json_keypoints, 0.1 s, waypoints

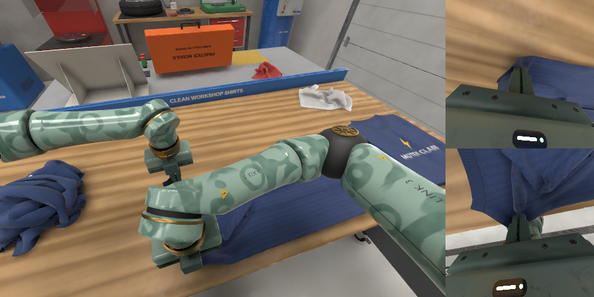R 263 60 903, -1 -1 -100, 29 -96 1, 3. L 466 136 897, 0 -1 -100, 30 -95 1, 2. Base. Head 0 46. Camera 164 0 1333, 70 0 -72, 0 -100 0
{"right": {"points": [265.1, 61.0, 1022.7, 260.1, 70.6, 902.7, 266.8, 49.1, 902.8]}, "left": {"points": [465.5, 136.8, 1017.3, 469.1, 125.4, 897.4, 462.4, 146.6, 897.2]}, "base": [0.0, 0.0, 0.000], "head": [0.000, 0.799]}

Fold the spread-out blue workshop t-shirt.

{"right": {"points": [270.3, 46.2, 1052.7, 265.4, 54.4, 932.7, 271.5, 35.3, 932.8]}, "left": {"points": [469.6, 121.9, 1047.3, 473.6, 111.4, 927.4, 467.8, 130.6, 927.2]}, "base": [0.2, 0.9, -0.001]}
